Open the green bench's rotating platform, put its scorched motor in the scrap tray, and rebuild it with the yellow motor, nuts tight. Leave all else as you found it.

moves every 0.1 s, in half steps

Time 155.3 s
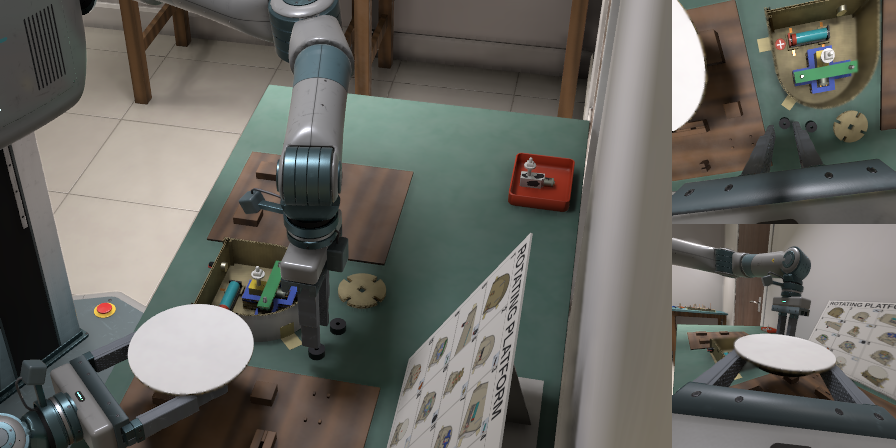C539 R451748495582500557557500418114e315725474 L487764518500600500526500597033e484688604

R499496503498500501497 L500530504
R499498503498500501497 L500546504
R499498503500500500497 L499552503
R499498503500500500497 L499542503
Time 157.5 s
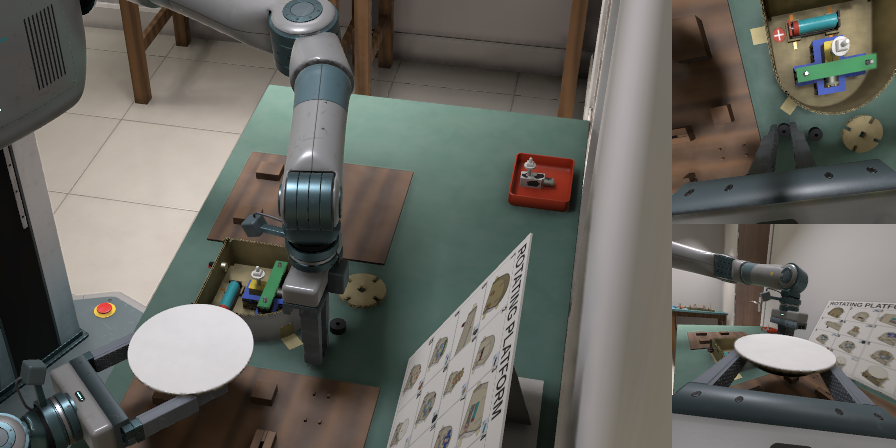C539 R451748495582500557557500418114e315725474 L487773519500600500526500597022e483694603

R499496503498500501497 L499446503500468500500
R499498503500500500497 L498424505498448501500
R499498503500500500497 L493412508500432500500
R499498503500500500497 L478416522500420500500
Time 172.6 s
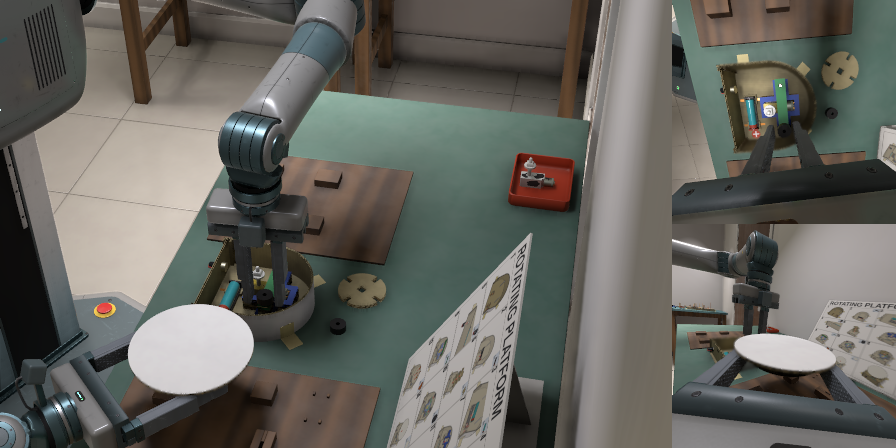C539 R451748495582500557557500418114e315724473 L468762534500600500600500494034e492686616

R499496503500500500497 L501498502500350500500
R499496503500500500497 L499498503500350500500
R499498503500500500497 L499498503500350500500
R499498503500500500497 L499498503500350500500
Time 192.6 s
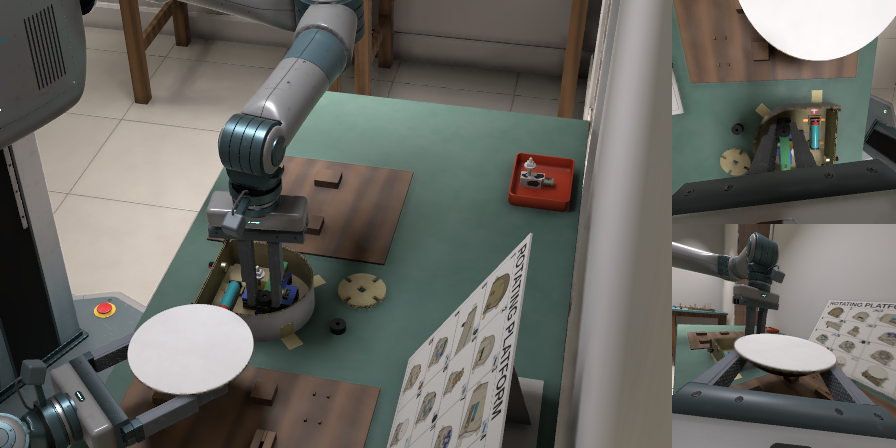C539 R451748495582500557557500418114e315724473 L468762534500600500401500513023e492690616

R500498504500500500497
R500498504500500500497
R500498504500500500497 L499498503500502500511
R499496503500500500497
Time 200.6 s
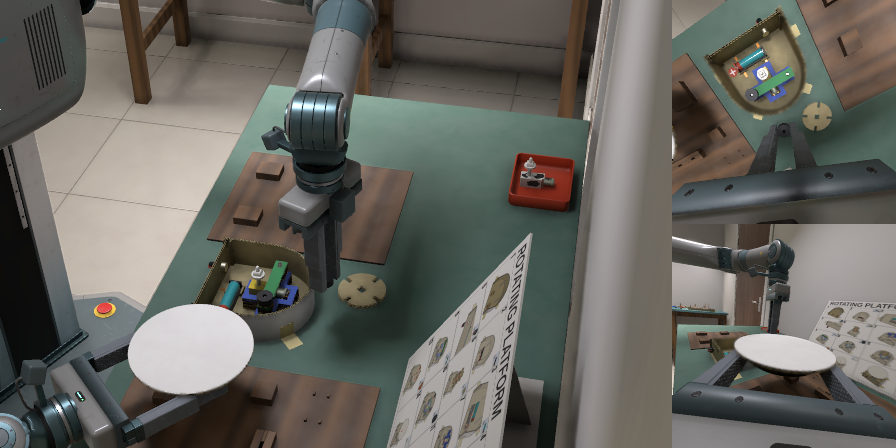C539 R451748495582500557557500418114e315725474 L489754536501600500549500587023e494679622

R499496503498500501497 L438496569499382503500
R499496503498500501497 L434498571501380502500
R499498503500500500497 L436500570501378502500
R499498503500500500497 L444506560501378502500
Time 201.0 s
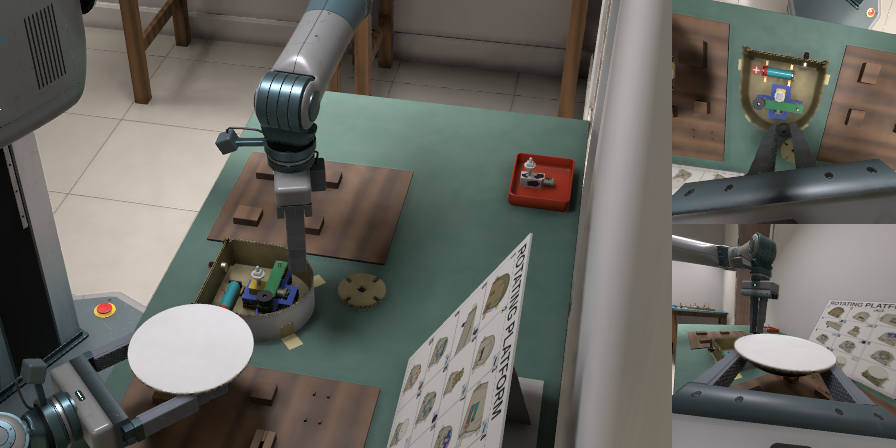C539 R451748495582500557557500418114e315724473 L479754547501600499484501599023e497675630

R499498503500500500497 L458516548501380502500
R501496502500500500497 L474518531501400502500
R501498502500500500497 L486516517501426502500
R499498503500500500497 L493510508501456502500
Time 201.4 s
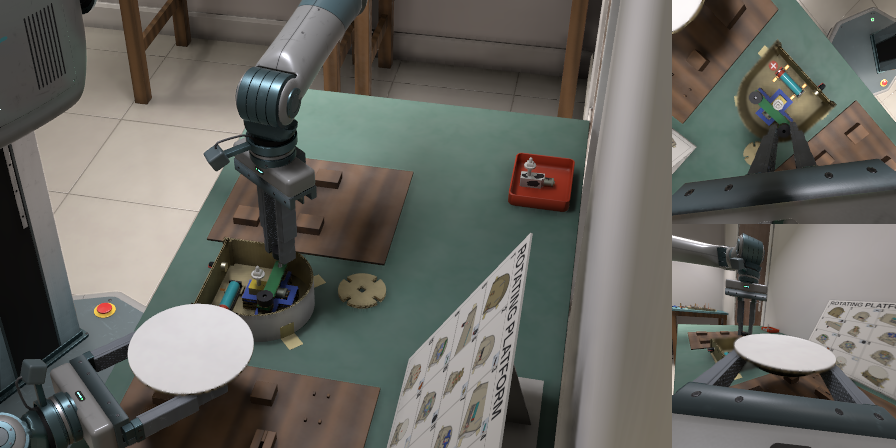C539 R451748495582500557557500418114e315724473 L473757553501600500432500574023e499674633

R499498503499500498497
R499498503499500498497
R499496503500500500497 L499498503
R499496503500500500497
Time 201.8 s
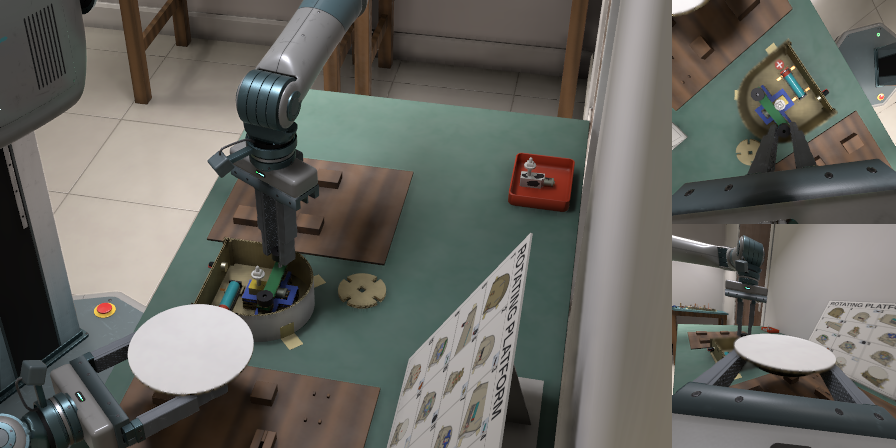C539 R451748495582500557557500418114e315725474 L473758553500600500426500567023e499675633

R499496503500500500497
R499498503500500500497
R499498503500500500497
R499498503500500500497
R500498504500500500497
R500498504500500500497 L499500503497498499500
R499498503500500500497 L499504503497492499500
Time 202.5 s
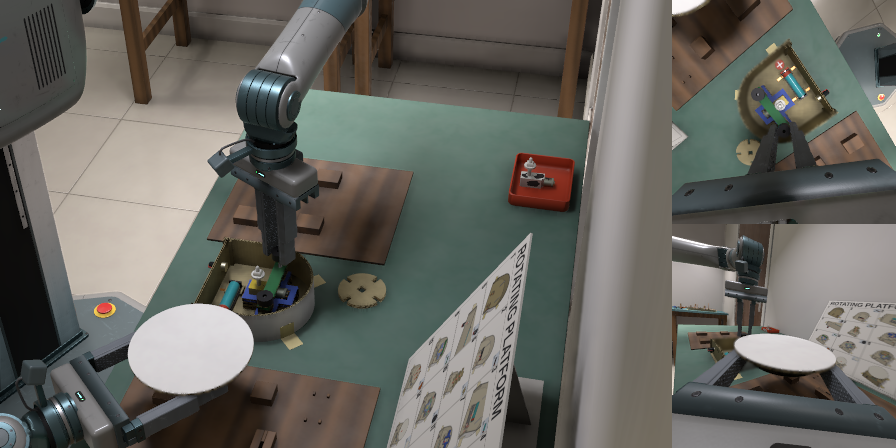C539 R451748495582500557557500418114e315725474 L473758553500600500425500567023e499675633

R499498503498500501497 L499510503498488501500
R499496503498500501497 L499514503500488500500
R501496502500500500497 L501516502
R499496503500500500497 L499514503500494500500
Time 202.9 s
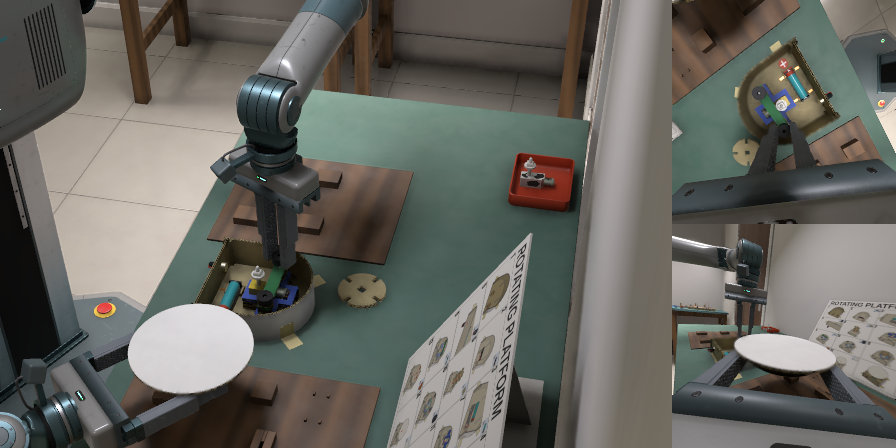C539 R451748495582500557557500418114e315724474 L473760553500600500422500562023e499676633

R499498503500500500497
R499498503500500500497 L499504503
R499498503500500500497
R499498503499500498497
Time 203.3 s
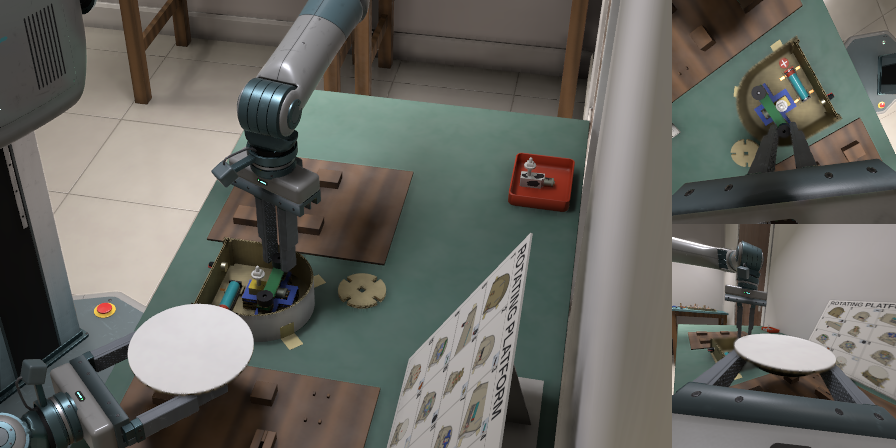C539 R451748495582500557557500418114e315724474 L473761553500600500421500561023e499677633

R499498503499500498497
R499498503500500500497
R499496503500500500497
R499496503500500500497 L499496503500506500500
R499496503500500500497 L499498503500544500500e499500498
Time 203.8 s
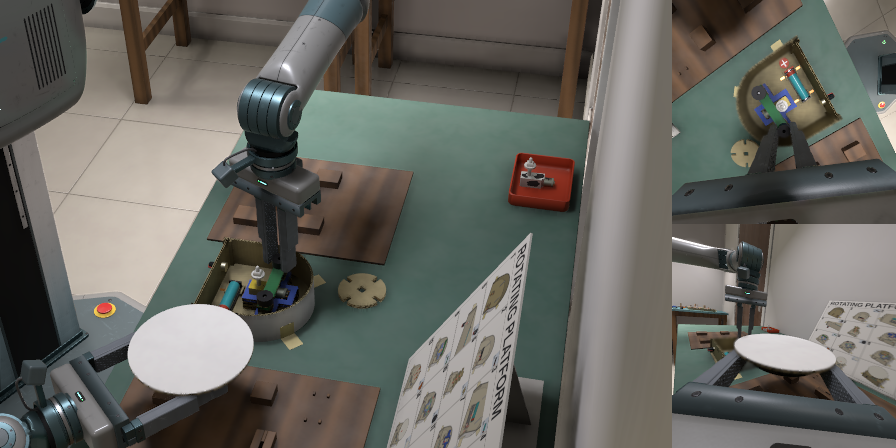C539 R451748495582500557557500418114e315725474 L473761553500600500421500562023e499677633

R499498503500500500497 L499498503500590500500
R499498503500500500497 L499498503500626500500
R499498503500500500497 L499500503499644498500
R499498503500500500497 L499500503499650498500
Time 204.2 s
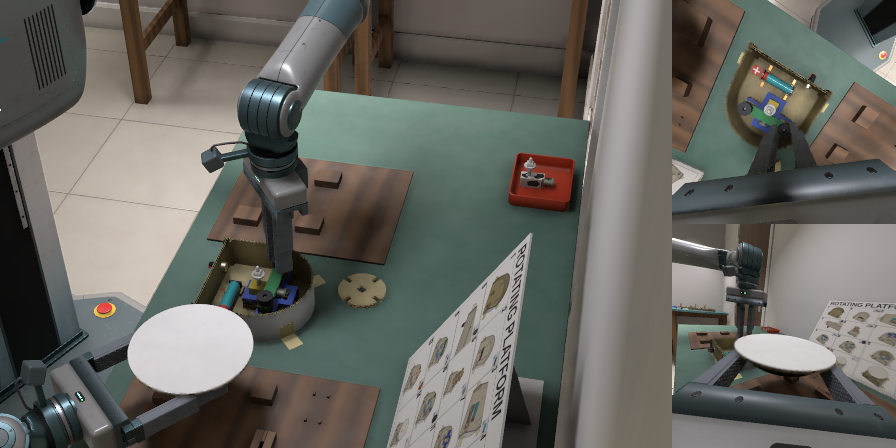C539 R451748495582500557557500418114e315725474 L473761553500600500468500595023e499678633

R500498504500500500497 L499500503499652498500e501512497
R501498502500500500497 L499500503500652500500
R501496502498500501497 L499500503500652500500
R499496503498500501497 L501500502500652500500
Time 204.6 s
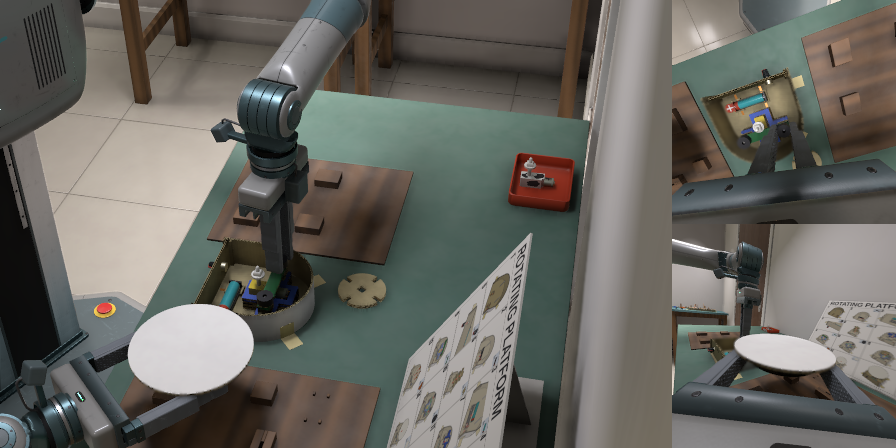C539 R451748495582500557557500418114e315725474 L473761553500600500550500587023e499679633

L501500502499652498500
R499498503500500500497 L499500503499652498500
R499498503500500500497 L499500503500652500500e500506500
R501498502500500500497e506500499 L499500503500652500500
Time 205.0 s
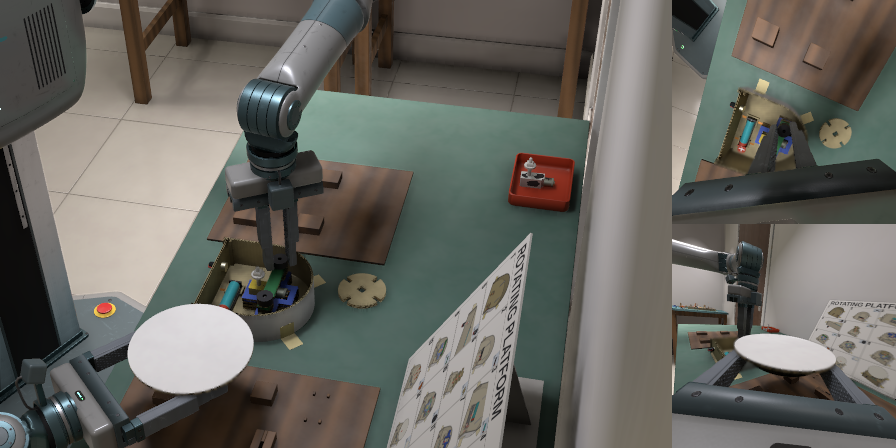C539 R451748495582500557557500418114e315724474 L473761553500600500598500520023e500681633

R499498503499500498497e506498499 L499500503500652500500
R499496503499500498497 L499500503500652500500
R499498503500500500497 L499500503500652500500
R500498504500500500497 L499500503500652500500
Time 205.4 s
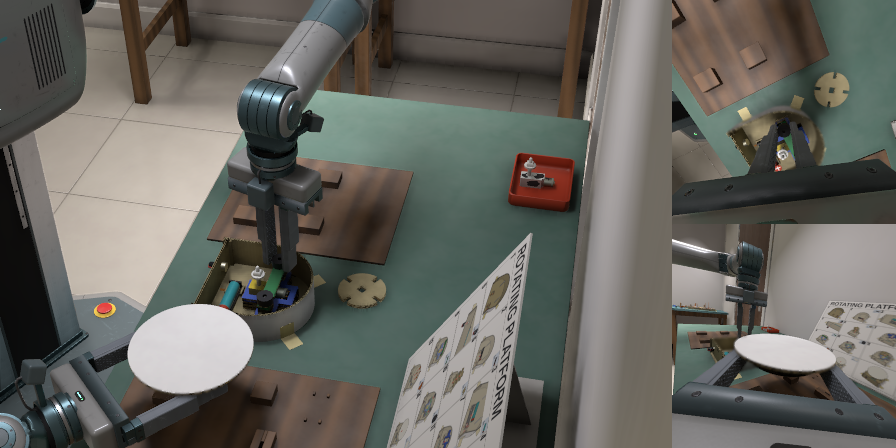C539 R451748495582500557557500418114e316724473 L473761553500600500580500440023e500682633

R499498503500500500497 L499500503500654500500
R499498503500500500497 L499500503500654500500
R499498503500500500497 L499500503500652500500
R499498503500500500497 L499500503500652500500e500504500
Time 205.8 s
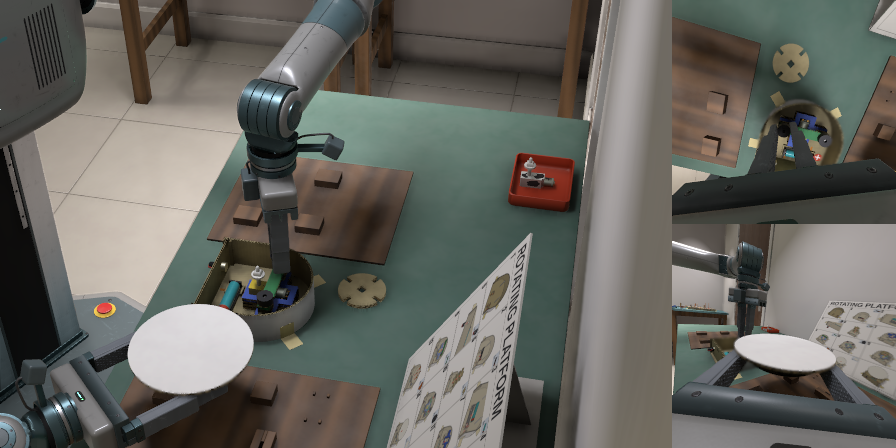C539 R451748495582500557557500418114e316724473 L473761553500600500507500400023e500684634

R499498503500500500497 L499500503500652500500
R499496503500500500497 L499500503500652500500
R499496503500500500497 L499500503500652500500
R500496504500500500497 L499500503500652500500
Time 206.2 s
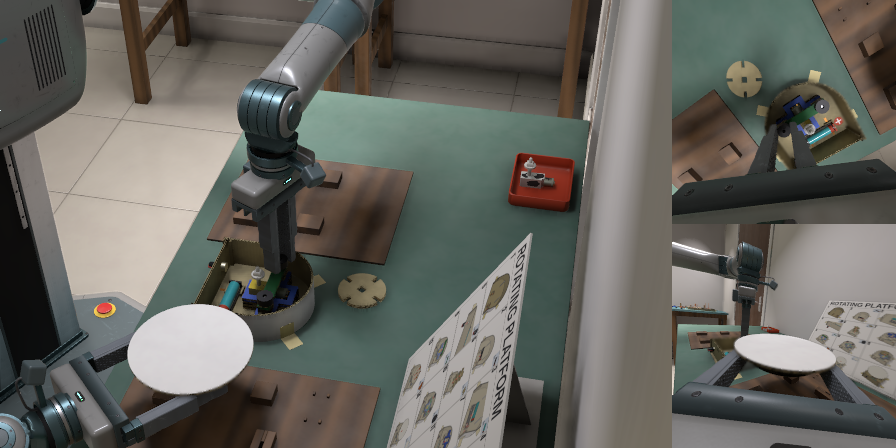C539 R451748495582500557557500418114e315724473 L473761553500600500430500429023e500685634

R500498504500500500497 L499500503500654500500
R499498503500500500497 L499500503500652500500e500504500
R499498503500500500497 L499500503500624500500
R501498502500500500497 L499500503500578500500
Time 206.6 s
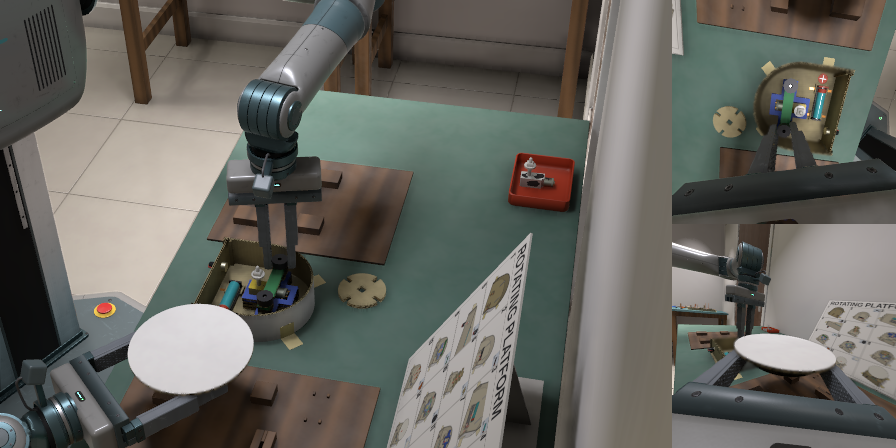C539 R451748495582500557557500418114e315724473 L473761553500600500400500503023e500685634

R501496502500500500497
R501496502500500500497
R499496503500500500497
R499498503497500499497
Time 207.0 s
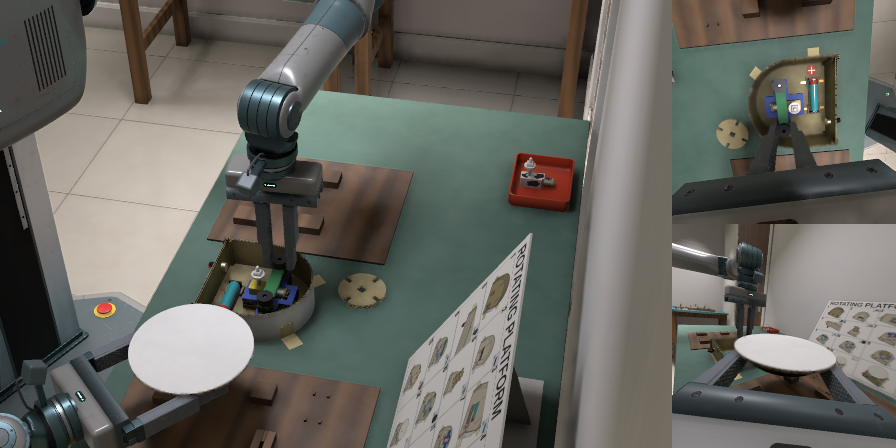C539 R451748495582500557557500418114e315724473 L473761553500600500402500519023e500685634

R499498503497500499497
R499498503500500500497
R499498503500500500497 L499500503500488500511
R499498503500500500497 L499500503500448500500
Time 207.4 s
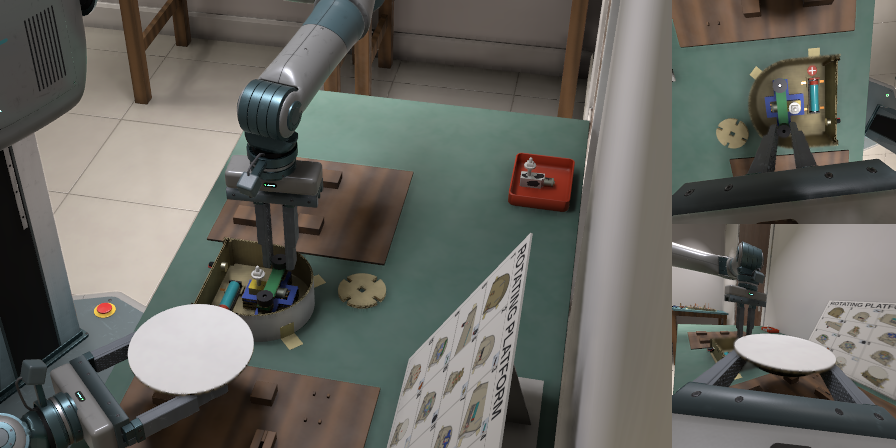C539 R451748495582500557557500418114e315724473 L473761553500600500401500515023e500685634

R499498503500500500497 L499500503500404500500
R499498503500500500497 L499500503500370500500
R499496503500500500497 L499500503498354501500
R499496503500500500497 L499500503498350501500e500494500
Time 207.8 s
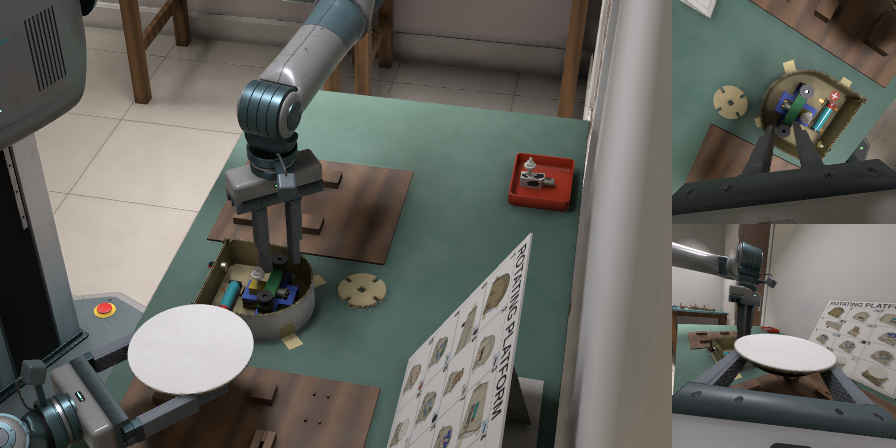C539 R451748495582500557557500418114e315724473 L473762553500600500414500449034e500685634

R500496504500500500497 L499498503500348500500
R500498504500500500497 L499496503500350500500
R499498503500500500497 L499498503500350500500
R499498503500500500497 L501498502500350500500
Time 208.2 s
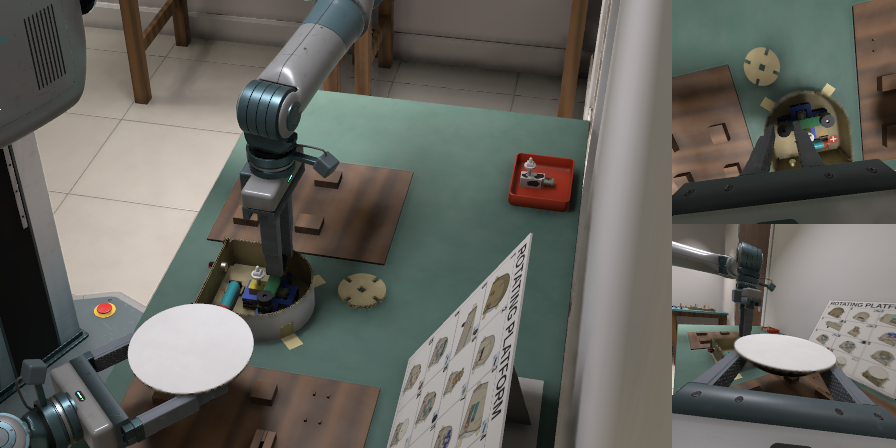C539 R451748495582500557557500418114e315724473 L473762553500600500480500402034e500684633

R499498503500500500497 L501498502498350501500
R499498503500500500497 L499498503498348501500e499494498
R499498503500500500497 L499498503498348501500
R499498503500500500497 L499496503500350500500
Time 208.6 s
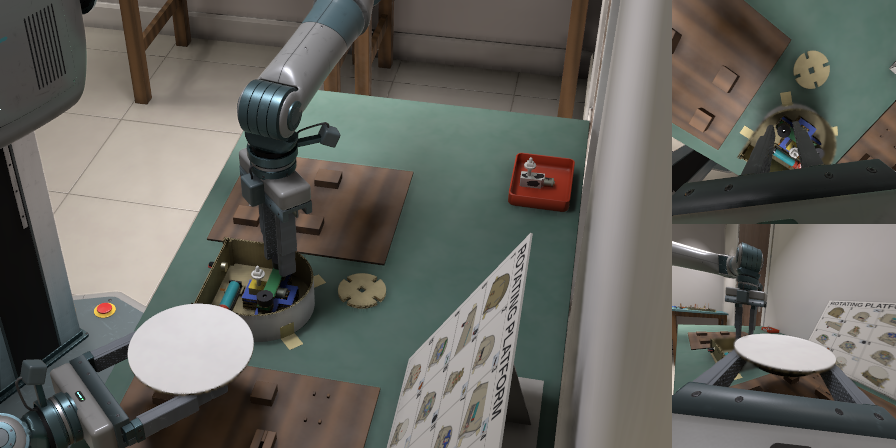C539 R451748495582500557557500418114e315724473 L473762553500600500560500420034e500683634

R499498503500500500497 L499498503500350500500
R501498502498500501497 L499498503500350500500
R501498502498500501497 L499498503500350500500e497492495
R499496503500500500497 L499498503498350501500
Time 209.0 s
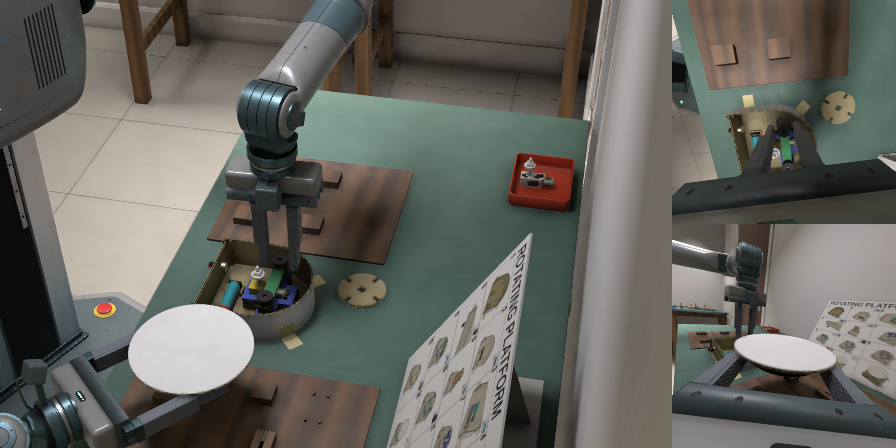C539 R451748495582500557557500418114e316724473 L473762553500600500600500491034e500682633

R499496503500500500497 L499498503498348501500
R499496503499500498497 L499498503498348501500
R499498503499500498497 L499498503500348500500e497490495
R499498503500500500497 L499498503500350500500
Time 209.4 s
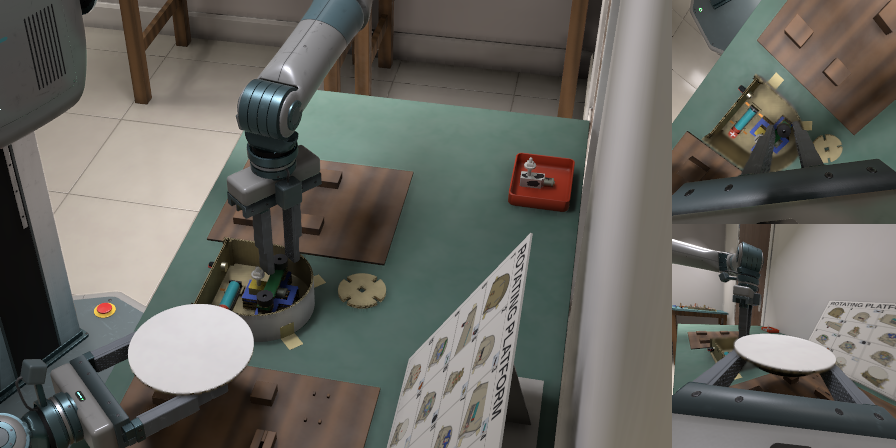C539 R451748495582500557557500418114e316724473 L473762553500600500573500569034e500681633

R499498503500500500497 L499498503500350500500
R499498503500500500497 L499498503500350500500
R499498503500500500497 L499498503500350500500
R499498503500500500497 L501498502500350500500e496492493
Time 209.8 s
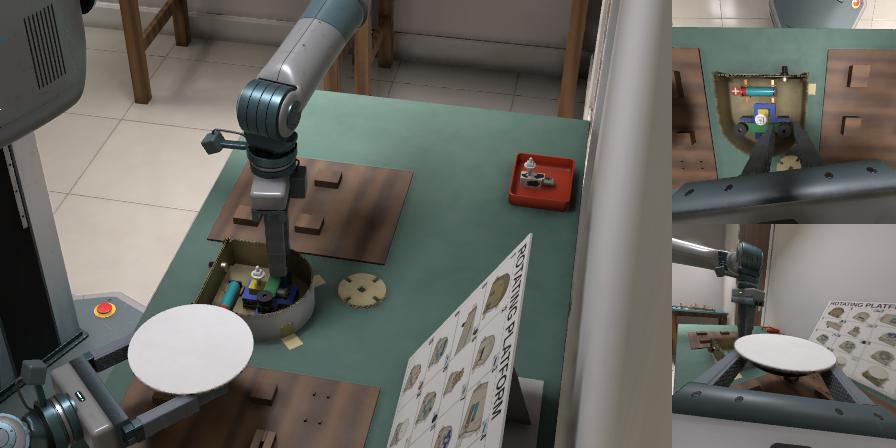C539 R451748495582500557557500418114e316724473 L473762553500600500497500600034e499679633

R499496503500502500497 L501498502500350500500
R499496503500502500497 L499498503498352501466
R499496503500500500497 L499498503498382501500
R500498504500500500497 L499498503498426501500
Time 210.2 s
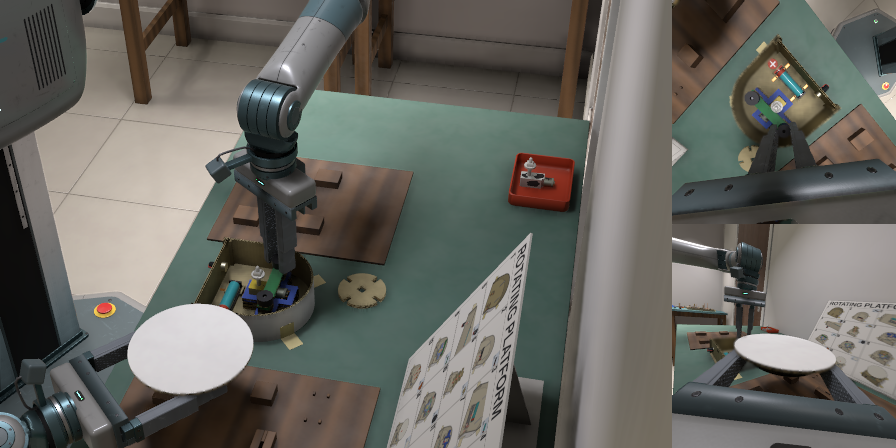C539 R451748495582500557557500418114e315724473 L473762553500600500429500571023e499677633

L499498503500498500500e498496496
L499498503500568500500
L499498503500618500500
R499496503 L499498503500642500500
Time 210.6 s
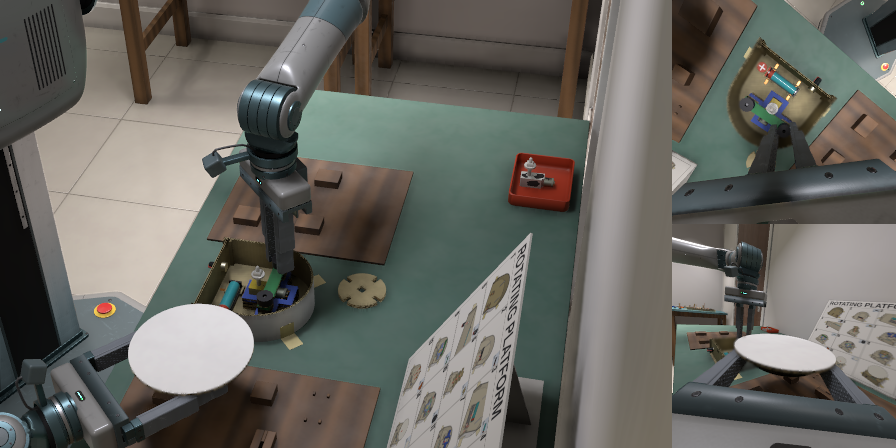C539 R451748495582500557557500418114e315724473 L473762553500600500457500590022e499677633

L499498503500648500500
R499496503500500500497 L499498503500650500500
R499498503500500500497 L499498503499652498500e500512496
R499498503500500500497 L499498503499652498500
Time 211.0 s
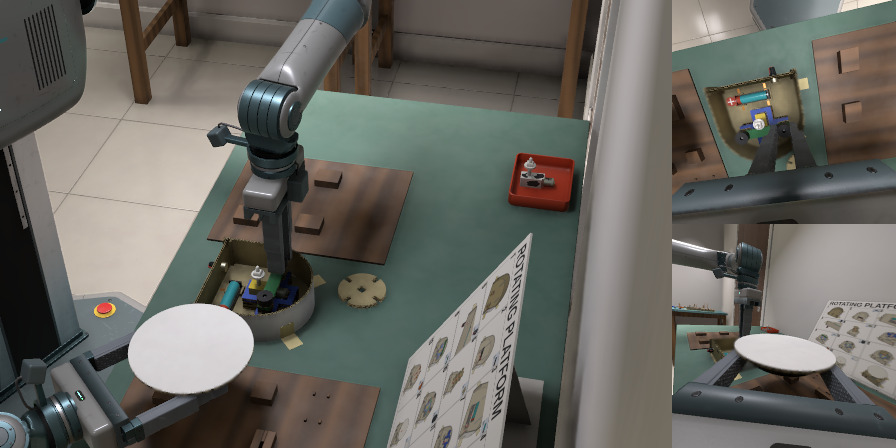C539 R451748495582500557557500418114e315724473 L473762553500600500539500592022e499680633

R499498503500500500497 L499498503499652498500
R499498503499500498497 L499498503500652500500
R499496503497500499497 L499498503500652500500e500510496
R499496503498500501497 L499498503500652500500
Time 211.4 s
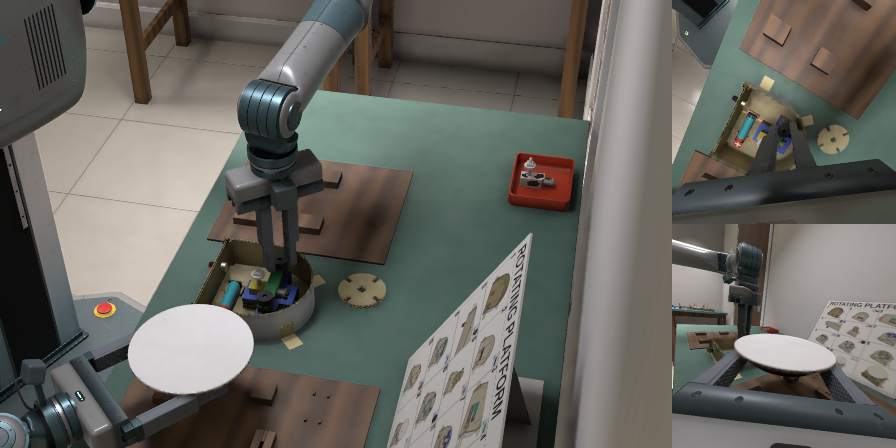C539 R451748495582500557557500418114e315724474 L473762553500600500595500532022e500681633

R499496503500500500497 L499498503500652500500
R499498503500500500497 L499498503500652500500
R499498503500500500497 L499498503500652500500
R499498503500500500497 L499498503500652500500e500504500
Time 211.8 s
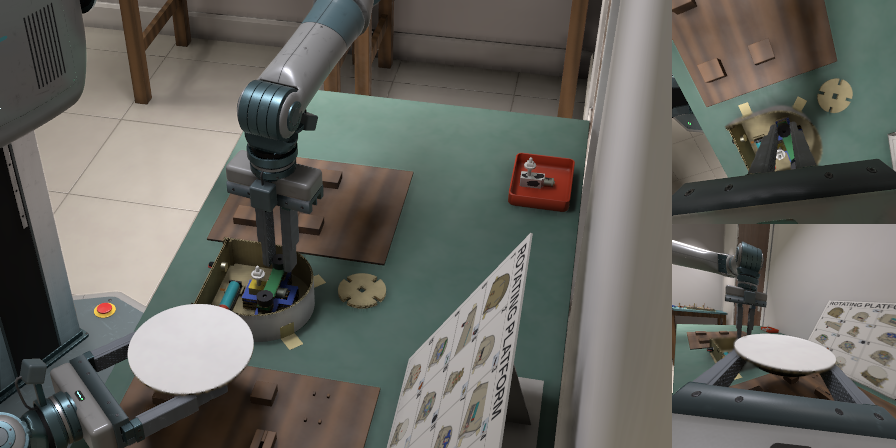C539 R451748495582500557557500418114e315724474 L473762553500600500587500450022e500683633

R499498503500500500497 L499498503500652500500
R499498503500500500497 L499498503500652500500
R499496503500500500497 L499498503499652498500
R499496503500500500497 L499498503500652500500
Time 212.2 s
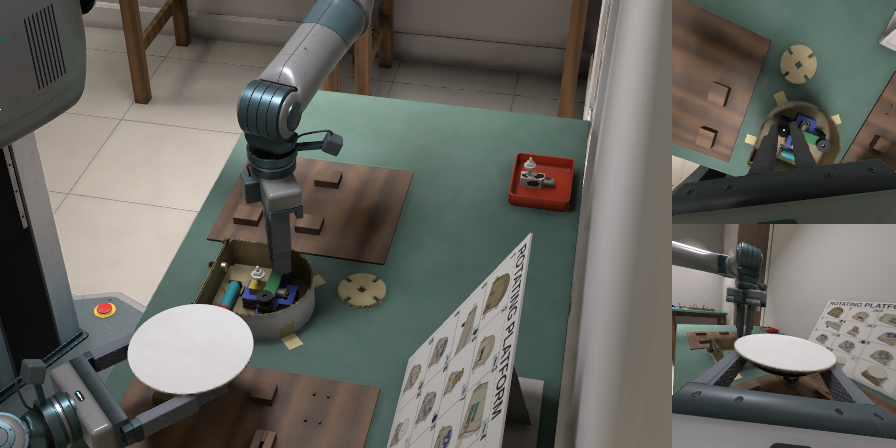C539 R451748495582500557557500418114e315724473 L473762553500600500520500402022e500683633

R499498503500500500497 L499498503500654500500
R499498503500500500497 L499498503500654500500e500504500
R499498503500500500497 L499498503500652500500
R500496504500500500497 L499498503500652500500
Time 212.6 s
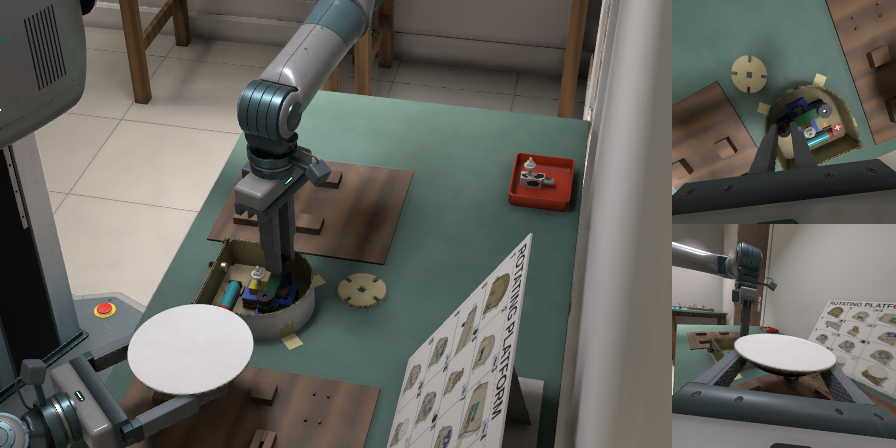C539 R451748495582500557557500418114e315724473 L473762553500600500439500421022e500684634

R500496504500500500497 L499498503500652500500
R500496504499500498497 L499498503500652500500
R499498503499500498497 L499498503500652500500
R501498502500500500497 L499498503500626500500e500502500
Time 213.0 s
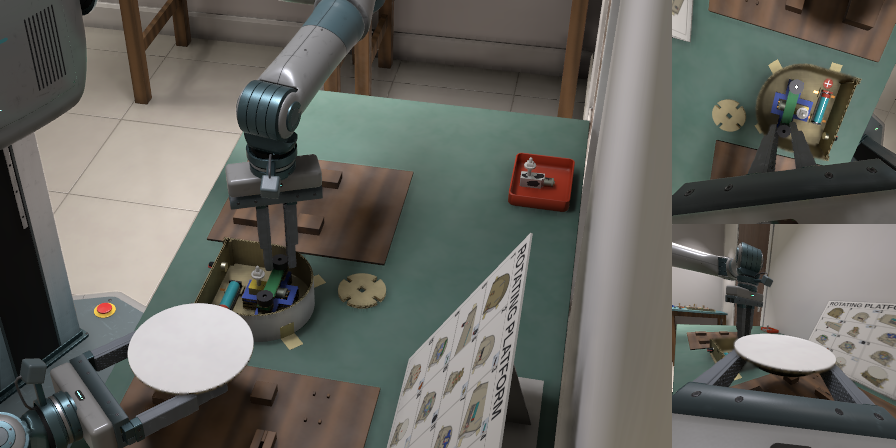C539 R451748495582499557557500418114e315725474 L473762553500600500400500493022e500686634

R501498502500500500497 L499498503500582500500
R499498503498500501497
R499498503498500501497
R499496503500500500497
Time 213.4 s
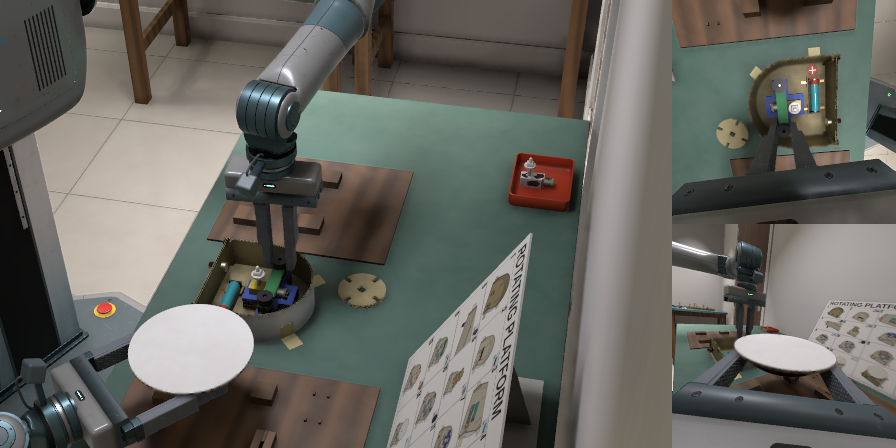C539 R451748495582500557557500418114e315725473 L473762553501600500402501518022e500685634

R499496503500500500497
R499498503500500500497 L499498503500492500511
R499498503500500500497 L499498503499454503500
R499498503500500500497 L499498503499408503500
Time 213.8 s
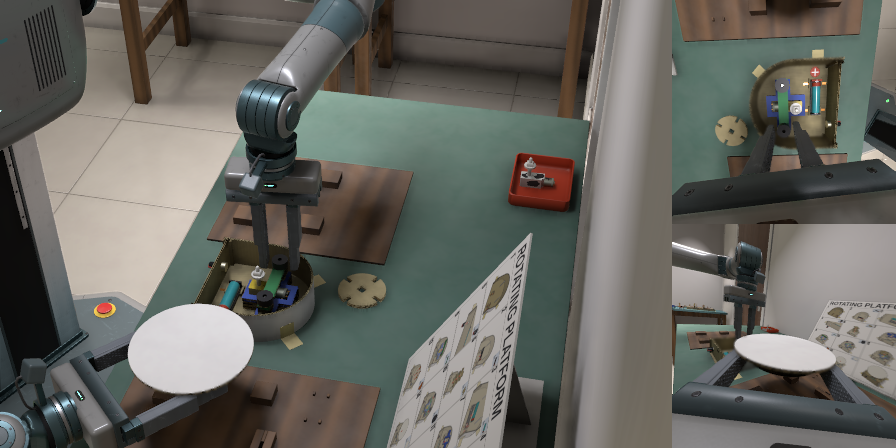C539 R451748495582500557557500418114e315724473 L473762553500600500400500506033e500685634

R499498503500500500497 L499498503498374501500
R499498503500500500497 L499498503500358500500
R499498503500500500497 L499498503500352500500
R499496503500500500497 L499498503500350500500e498492496
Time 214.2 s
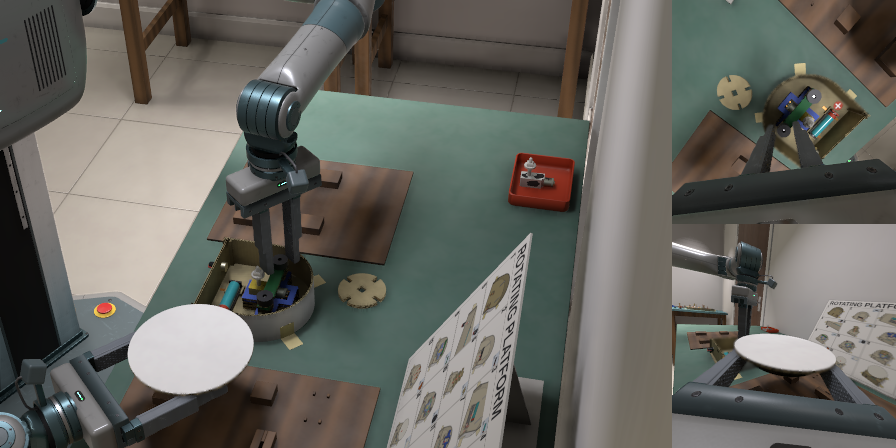C539 R451748495582500557557500418114e315725473 L473762553500600500425500434033e500685634

R499496503500500500497 L501498502498350501500
R499496503500500500497 L501498502498350501500
R499498503500500500497 L499498503498350501500
R499498503499500498497 L499498503500350500500
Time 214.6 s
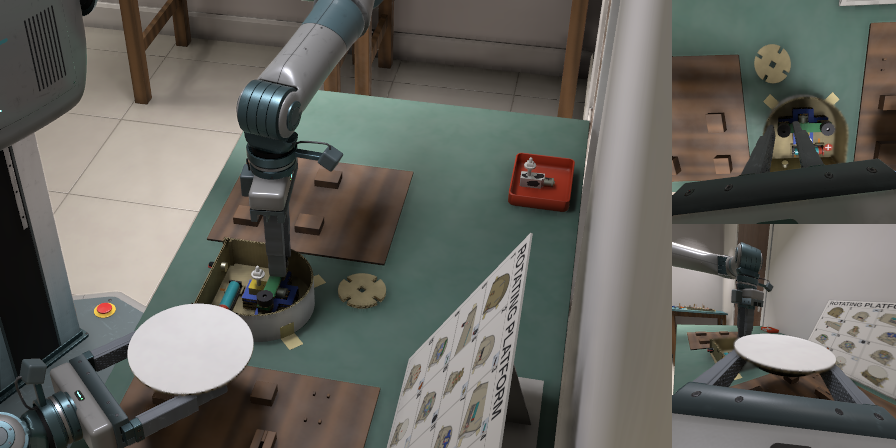C539 R451748495582500557557500418114e315725473 L473762553500600500499500400033e500684634

R501498502499500498497 L499498503500350500500e498492496
R499498503500500500497 L499498503500350500500
R499496503500500500497 L499498503498348501500
R500496504498500501497 L499498503498348501500
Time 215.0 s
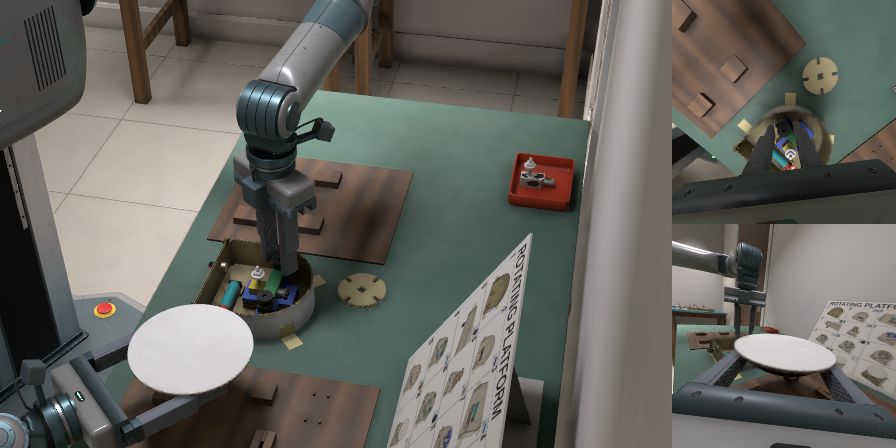C539 R451748495582500557557500418114e315725473 L473762553500600500574500432033e500683633

R500496504498500501497 L499498503498350501500
R499498503500500500497 L499498503498350501500e499492498
R499498503500500500497 L499498503498350501500
R499498503500500500497 L499498503500350500500
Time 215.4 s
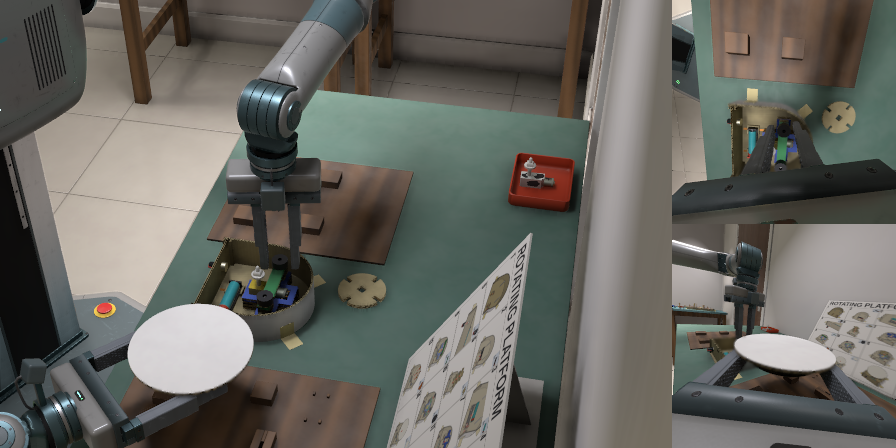C539 R451748495582500557557500418114e315724473 L473762553500600499600500510033e500682634

R499498503500500500497 L499498503500350500500
R499498503500500500497 L499498503500350500500
R501498502500500500497 L501498502498350501500e498492496
R499496503500500500497 L499498503498350501500
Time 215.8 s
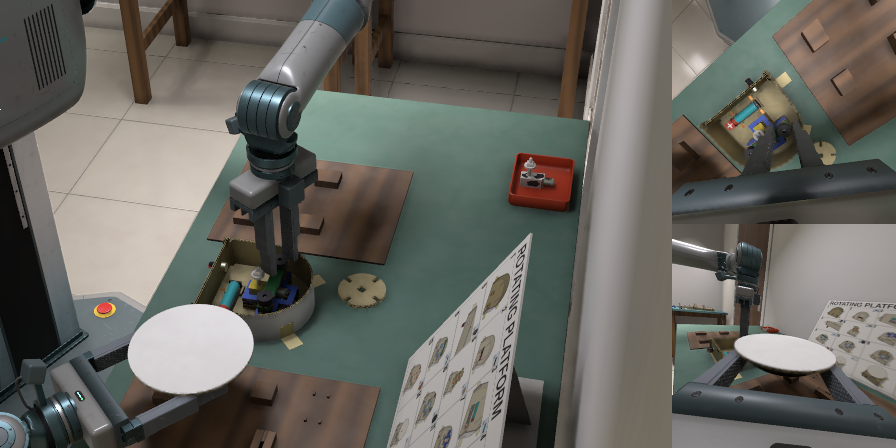C539 R451748495582500557557500418114e315724474 L473762553500600500559500580033e499681633

R499496503500500500497 L499498503498350501500
R499498503500500500497 L499498503500350500500
R499498503500500500497 L499498503500350500500e496490493
R499498503500500500497 L501498502500350500500
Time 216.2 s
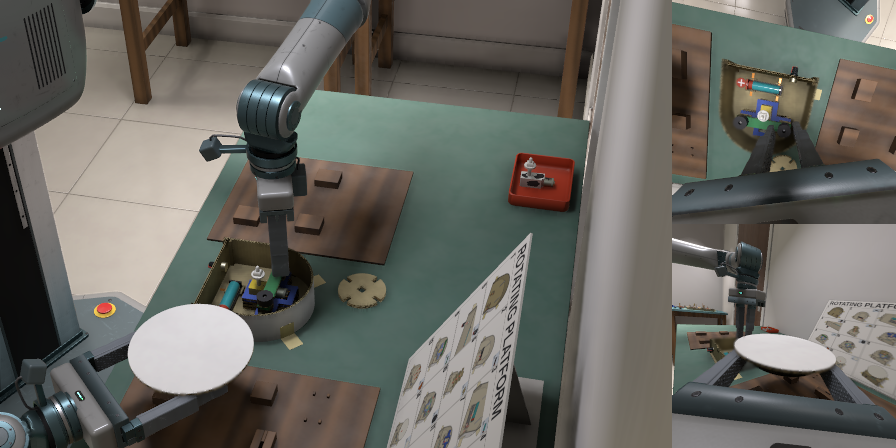C539 R451748495582500557557500418114e315724474 L473762553500600500480500598033e499679633

R499498503500500500497 L499498503500350500467
R499496503500500500497 L499498503500378500500
R499496503500500500497 L499498503498420501500
R499496503499500498497 L499498503498492501500
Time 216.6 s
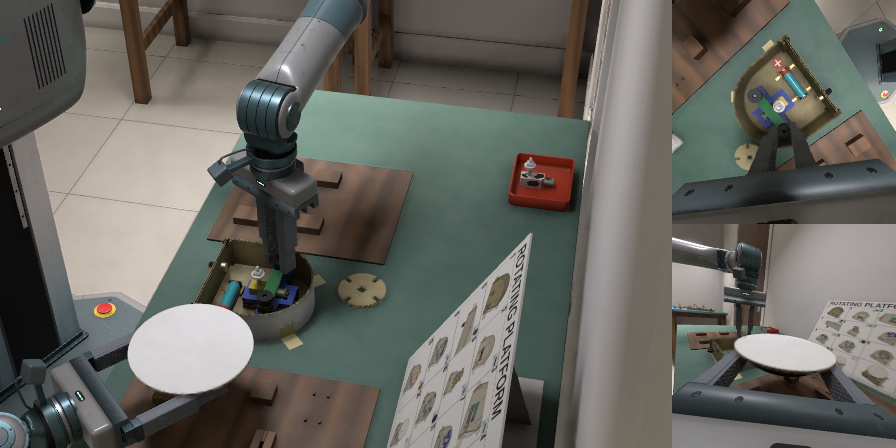C539 R451748495582500557557500418114e315724474 L473762553500600500426500567023e499677633

R499498503499500498497 L499498503500562500500
R499498503500500500497 L499498503500614500500e500510496
R502498504500500500497 L499498503500640500500
R499498503498500501497 L499498503500648500500
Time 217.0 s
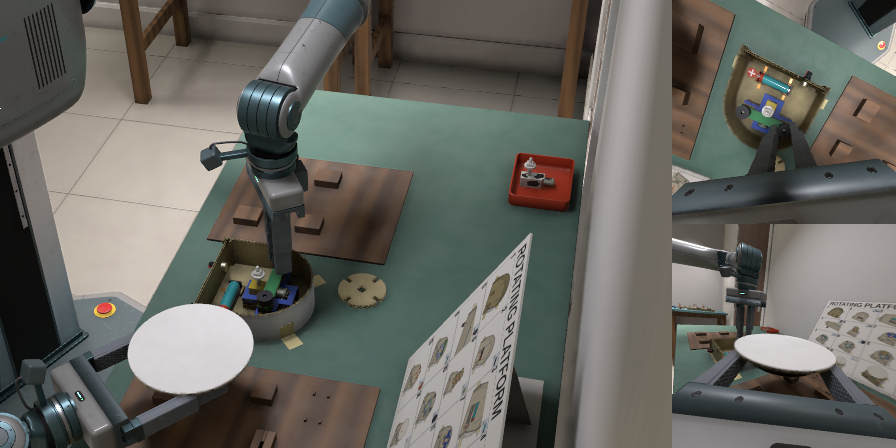C539 R451748495582500557557500418114e315724474 L473762553500600500476500597023e499678633

R499498503498500501497 L499498503500650500500
R499496503500500500497 L499498503500652500500
R499496503500500500497 L499498503500652500500e499512494
R499496503500500500497 L499498503500652500500
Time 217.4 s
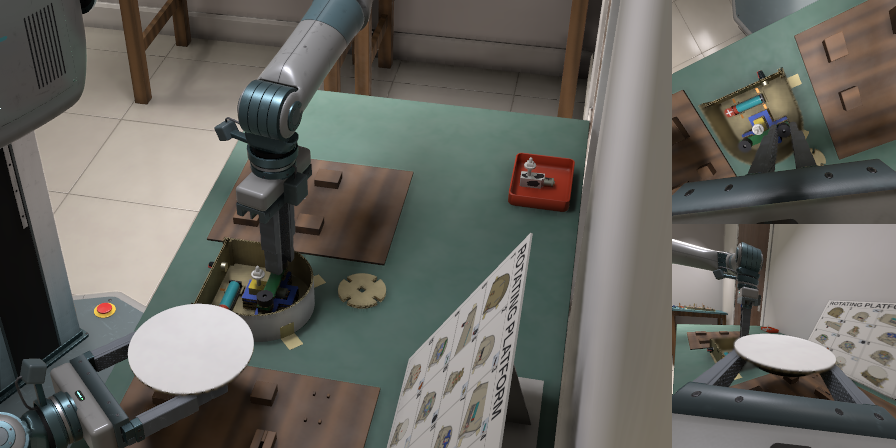C539 R451748495582500557557500418114e315724474 L473762553500600500556500583023e500681633

R499498503500500500497 L499498503499652498500
R499498503500500500497 L499498503499652498500
R499498503500500500497 L499498503499652498500e499510494
R499498503500500500497 L499498503499652498500
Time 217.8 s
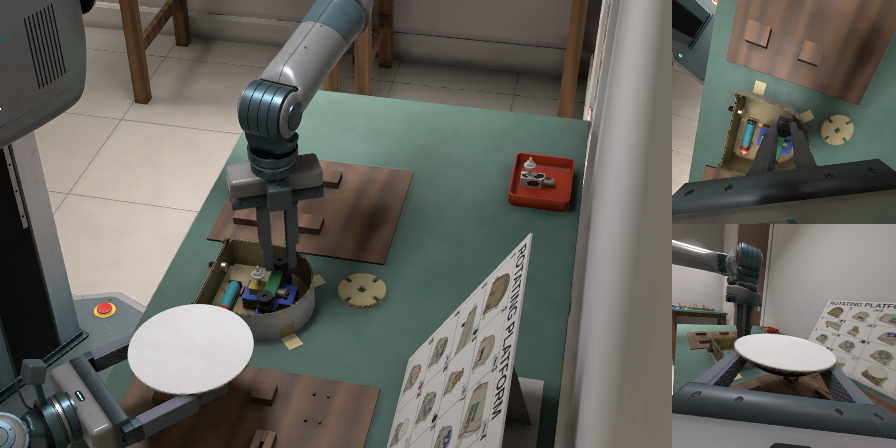C539 R451748495582500557557500418114e315724474 L473762553500600500599500512023e500682634

R499496503500500500497 L499498503499652498500
R500498504500500500497 L499498503499652498500
R500496504500500500497 L499498503499652498500
R500496504499500498497 L499498503499652498500e499502498
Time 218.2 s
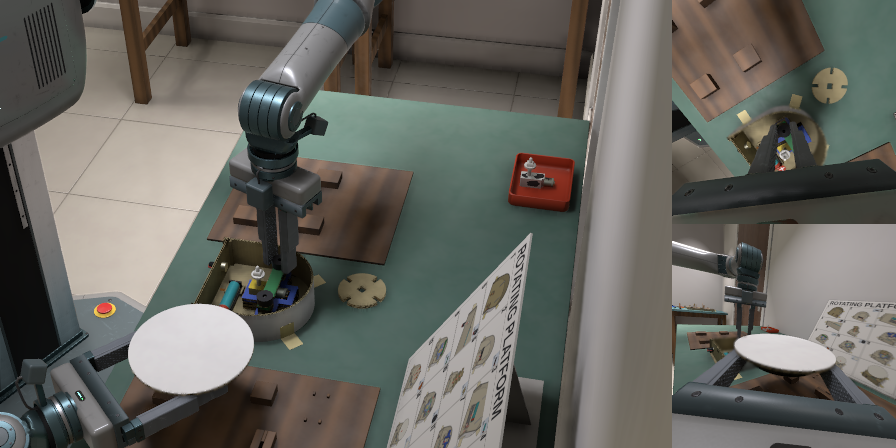C539 R451748495582500557557500418114e315724474 L473762553500600500575500434023e500683634

R499496503499500498497 L499498503499654498500
R498498501500500500497 L499498503499654498500
R499498503500500500497 L499498503499652498500
R499498503500500500497 L499498503499652498500
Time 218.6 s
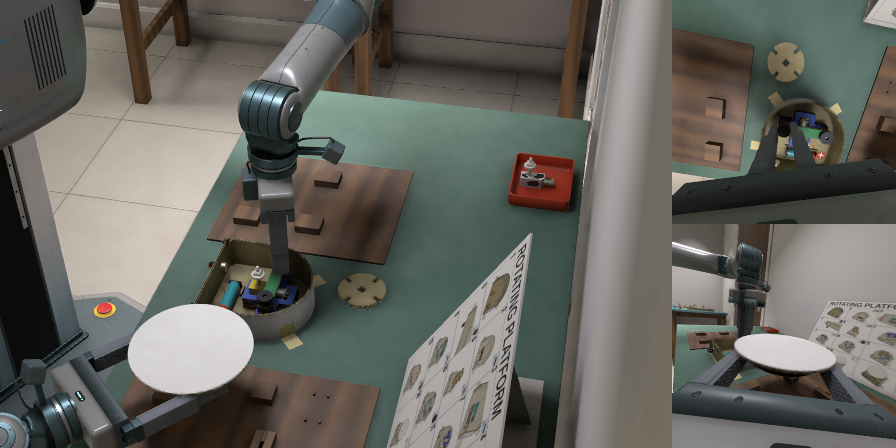C539 R451748495582500557557500418114e315725474 L473762553500600500499500400023e500684634

R499498503500500500497 L499498503499652498500
R499496503500500500497 L499498503499652498500e499502498
R499496503500500500497e508494498 L499498503499652498500
R499496503498500501497e508494498 L499498503499652498500
